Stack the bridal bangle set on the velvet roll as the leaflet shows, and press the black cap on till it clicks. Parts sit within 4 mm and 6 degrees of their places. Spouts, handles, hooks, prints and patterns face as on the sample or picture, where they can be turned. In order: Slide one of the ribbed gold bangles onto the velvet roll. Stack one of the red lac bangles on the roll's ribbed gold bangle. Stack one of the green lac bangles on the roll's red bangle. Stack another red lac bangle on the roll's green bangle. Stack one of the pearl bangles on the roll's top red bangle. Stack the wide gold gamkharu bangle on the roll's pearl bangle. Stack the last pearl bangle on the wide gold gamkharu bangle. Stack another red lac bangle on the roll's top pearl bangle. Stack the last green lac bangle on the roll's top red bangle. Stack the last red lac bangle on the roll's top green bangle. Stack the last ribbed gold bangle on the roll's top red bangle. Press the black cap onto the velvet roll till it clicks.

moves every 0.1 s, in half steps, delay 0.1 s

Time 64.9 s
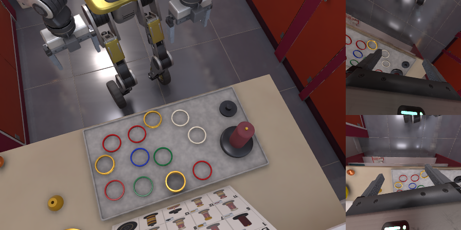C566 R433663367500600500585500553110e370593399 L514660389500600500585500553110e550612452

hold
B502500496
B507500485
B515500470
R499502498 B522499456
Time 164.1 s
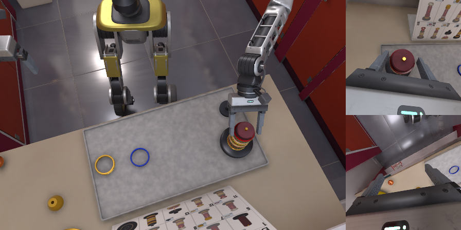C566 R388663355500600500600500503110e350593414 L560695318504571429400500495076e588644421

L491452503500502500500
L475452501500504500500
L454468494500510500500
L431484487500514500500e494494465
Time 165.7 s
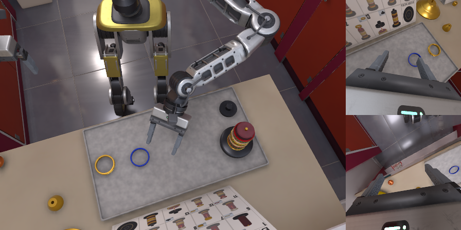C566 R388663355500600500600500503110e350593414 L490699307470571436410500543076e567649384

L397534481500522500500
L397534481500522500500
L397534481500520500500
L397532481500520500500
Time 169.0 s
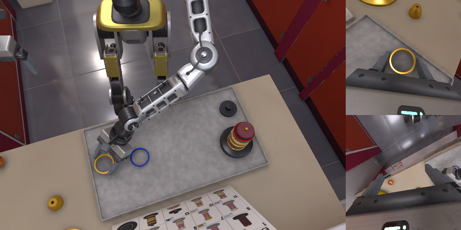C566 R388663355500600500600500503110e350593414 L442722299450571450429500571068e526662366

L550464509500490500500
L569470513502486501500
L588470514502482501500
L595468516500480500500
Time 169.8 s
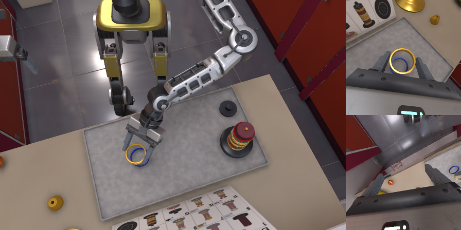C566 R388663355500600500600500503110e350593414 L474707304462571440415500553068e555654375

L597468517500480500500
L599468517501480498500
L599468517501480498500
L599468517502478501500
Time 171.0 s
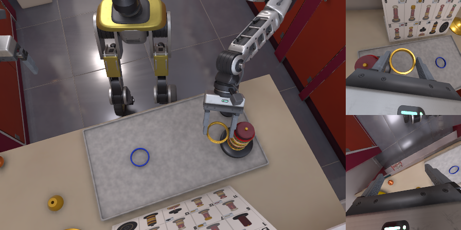C566 R388663355500600500600500503110e350593414 L539686315493571430401499510068e586642412

L579498514500484500500
L564502511500486500500
L544504507500490500500
L526504504500494500500
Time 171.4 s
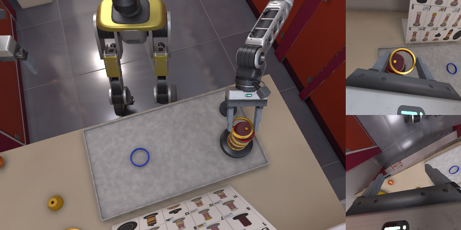C566 R388663355500600500600500503110e350593414 L557685318502571429400500497068e588642421

L512508502
L502512501
L500510500
L498506499
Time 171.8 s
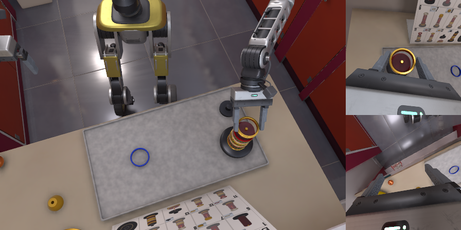C566 R388663355500600500600500503110e350593414 L560687318504571429400500495068e588642422

hold
L500502500
hold
hold
hold
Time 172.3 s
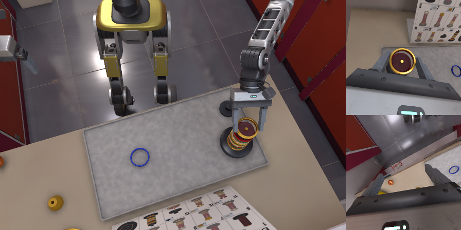C566 R388663355500600500600500503110e350593414 L560688318504571430400500495068e588642422

L499506502
L499514502
L500522500
L500528500
L500524500
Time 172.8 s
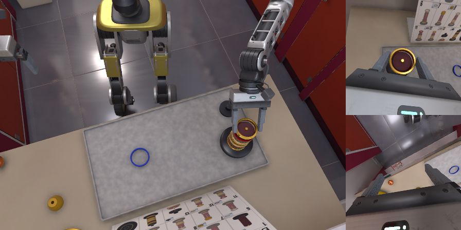C566 R388663355500600500600500503110e350593414 L560690318504571429400500495068e588643422

L500516500
hold
hold
hold
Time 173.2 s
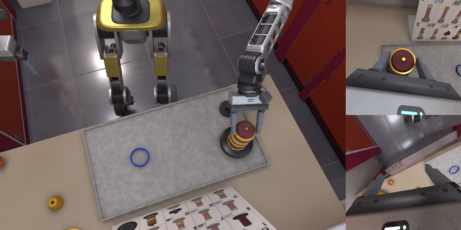C566 R388663355500600500600500503110e350593414 L560694318504571429400500495068e588643422

L500500500500500500510
L500500500500500500508
hold
hold
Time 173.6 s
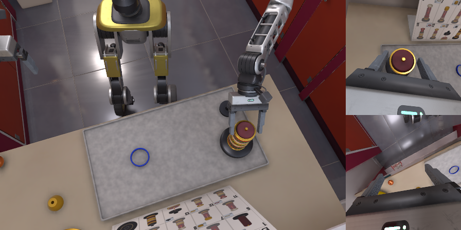C566 R388663355500600500600500503110e350593414 L560694318504571429400500495076e588643422

L501498504
L500494515
L497490530
L496486549504498501500
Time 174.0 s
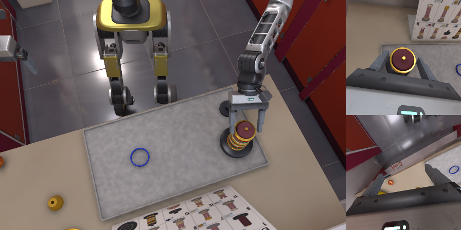C566 R388663355500600500600500503110e350593414 L560694320504571430400500495076e588643423

L497490560510494501500
L495498557516490501500
L494512546524486503500
L495524536528484504500
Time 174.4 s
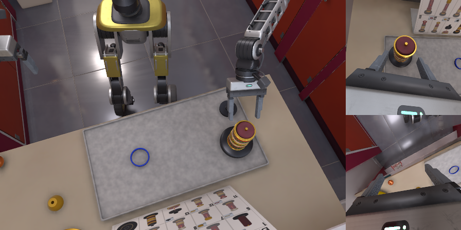C566 R388663355500600500600500503110e350593414 L559692331506575435400500490076e589642430

L495532532532482505495
L497536530532480505500
L497534532531480507495
L494534534531482509500
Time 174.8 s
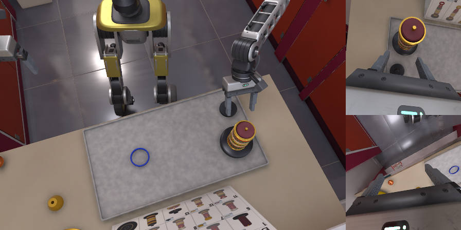C566 R388663355500600500600500503110e350593414 L558698339511588454403500477071e589642426

L492534533530482511495e497498474
L494534534530480511500
L494532534530482511495
L494534534529482513500
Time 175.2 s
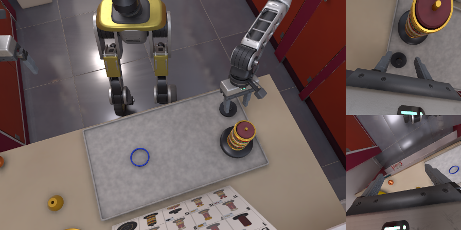C566 R388663355500600500600500504110e350593414 L557705346509597477407499463061e588642421

L493534529526484512495
L495536524520486510500
L497534516513490506495
L499528510507496504500
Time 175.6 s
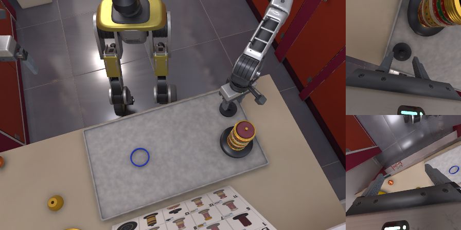C566 R388663355500600500600500504110e350593414 L556713352502600496412500452051e587644417

L499518504503498503495
L499508502
L500502500500500500496
hold
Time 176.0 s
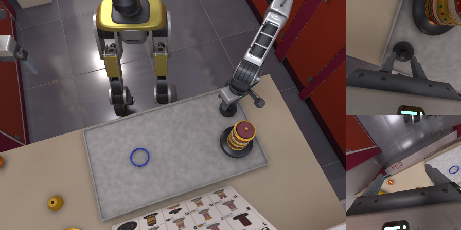C566 R388663355500600500600500503110e350593414 L556717354500600500413500450041e587645417

hold
L500506500
L500514500
L500522500
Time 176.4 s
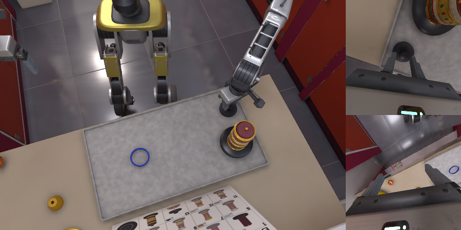C566 R388663355500600500600500503110e350593414 L556718354500600500413500450037e587645417

L500524500
L500522500
L500518500
L500510500
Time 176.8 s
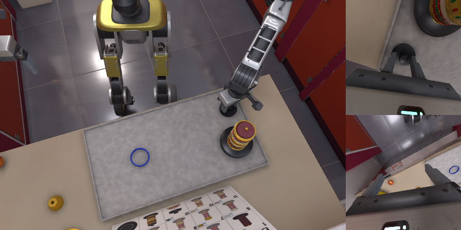C566 R388663355500600500600500503110e350593414 L556723354500600500413500450037e587646416

hold
L500500500
L500500500500500500475
hold
hold
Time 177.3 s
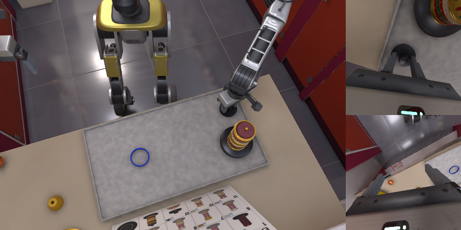C566 R388663355500600500600500503110e350593414 L556723354500600500413500450030e586646415

hold
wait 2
L500490500
L500478500
L499458498
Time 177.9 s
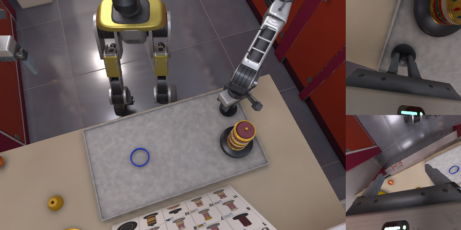C566 R388663355500600500600500503110e350593414 L556722354500600500413500450022e586646416

L500440492
L499422481
L498412472e497478482
L499408462
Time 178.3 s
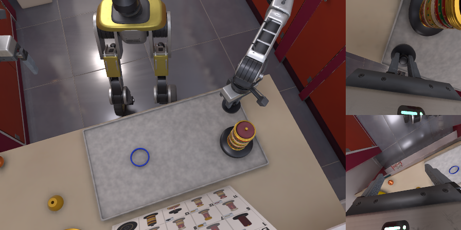C566 R388663355500600500600500503110e350593414 L556708351500600500413500450022e587644416

L499408456
L499414448
L501424442
L499450439
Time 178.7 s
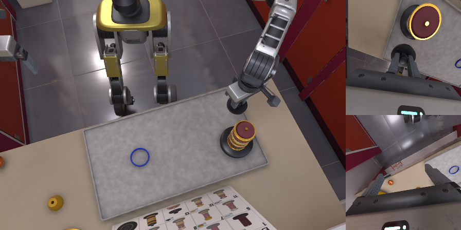C566 R388663355500600500600500503110e350593414 L555689341499600500413500450022e584639409

L499474441
L499492454
L500500471e486492477
L500506487
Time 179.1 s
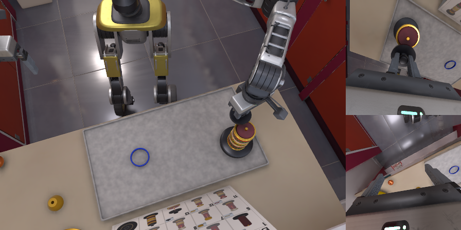C566 R388663355500600500600500503110e350593414 L555684330500600500413500450022e579637398

L501508496
L500508500
hold
hold
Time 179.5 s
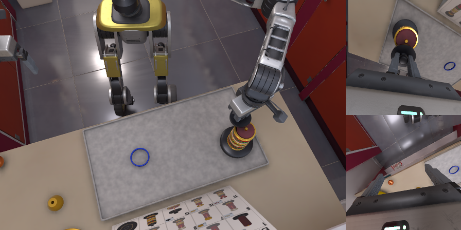C566 R388663355500600500600500504110e350593414 L555685329500600500413500450022e578637397

hold
L500502500
hold
L500500500
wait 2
L504500493
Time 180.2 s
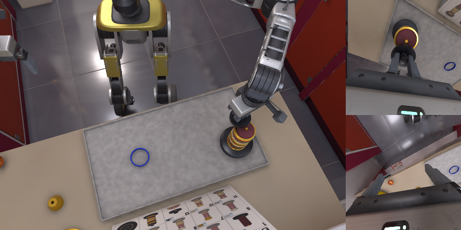C566 R388663355500600500600500503110e350593414 L555685329500600500413500450022e578637397

L512500483
L517502470
L522504463
L519506470
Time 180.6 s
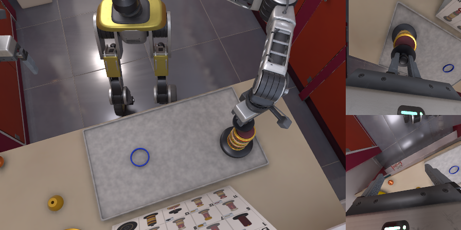C566 R388663355500600500600500503110e350593414 L558686324499600500413500450022e577637394

L512508483
L507510492
L501512498
L500512500
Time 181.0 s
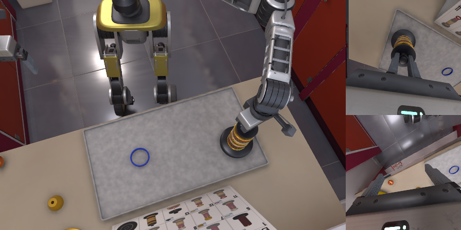C566 R388663355500600500600500504110e350593414 L560688321500600500413500450022e574638391

L500512500
L500508500
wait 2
L500512500
L500518500
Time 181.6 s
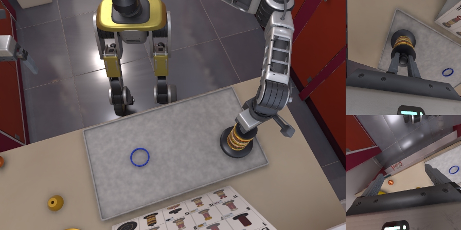C566 R388663355500600500600500504110e350593414 L560689321500600500413500450022e574638391

L500522500
L500526500
L500528500
hold
hold
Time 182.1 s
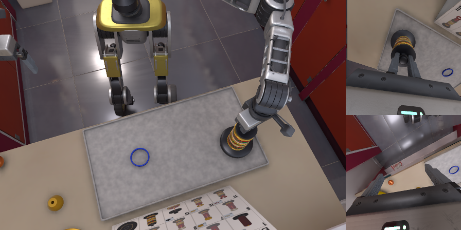C566 R387663355500600500600500504110e350593414 L560689320500600499413500450022e574639391

L502530501
L502534501
L502538501
L502540501
hold
L500540500
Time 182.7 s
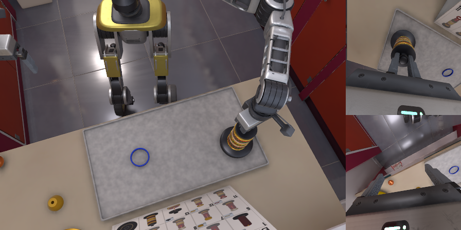C566 R387663355500600500600500504110e350593414 L560689321500600498413499450022e574639391

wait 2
L500528500
L500518500
L500506500
L500498500
L500496500
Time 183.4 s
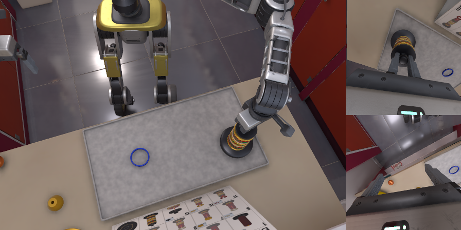C566 R388663355500600500600500503110e350593414 L560689321500600499413499450022e575639391

hold
hold
hold
L500496500500500500518
hold
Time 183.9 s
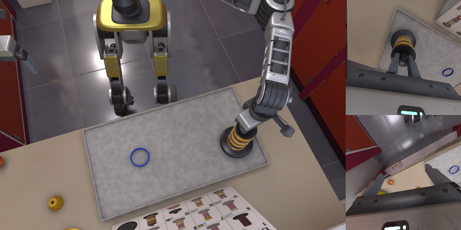C566 R388663355500600500600500503110e350593414 L560689321500600500413500450022e574639391

hold
hold
L500496500
L500486500
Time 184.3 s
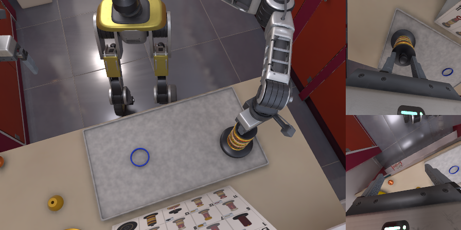C566 R388663355500600500600500504110e350593414 L560688321500600500413500450040e574639391

L499472502
L499458504e499478502
L493456515
L486466533
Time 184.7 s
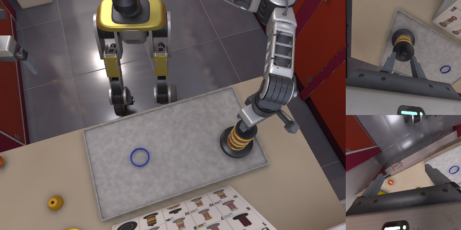C566 R388663355500600500600500503110e350593414 L560681321500600500413499450040e574636391

L479478556
L471482577
L467482582
L471484577
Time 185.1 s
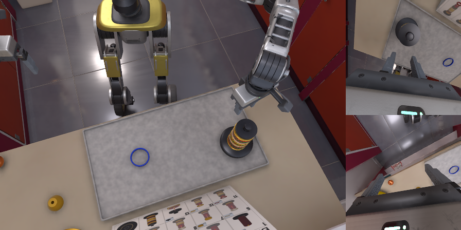C566 R388663355500600500600500504110e350593414 L555676334500600499413500450040e580635399

L476488560
L484492539
L492496520
hold
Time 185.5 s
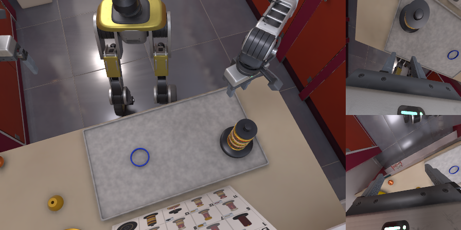C566 R388663355500600500600500503110e350593414 L550674346500600499413500450040e584635408

L499500502
hold
hold
hold
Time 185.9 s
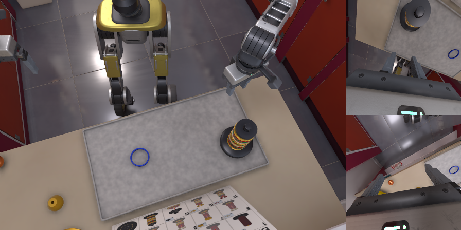C566 R388663355500600500600500503110e350593414 L550673346500600500413500450040e584635408

hold
hold
hold
hold
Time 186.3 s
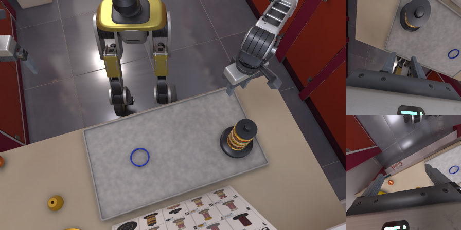C566 R388663355500600500600500504110e350593414 L550674346500600500413500450040e584635408

done
